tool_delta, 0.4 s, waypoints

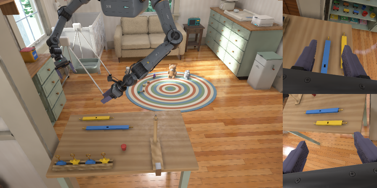R -574 653 1190, 49 60 -64, -87 30 -39, 94. L -245 661 885, -80 60 0, 0 0 100, 52. Base. Camera 937, -2 58 81, 100 3 0

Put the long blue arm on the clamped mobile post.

R427529559 L422501558 B500500500
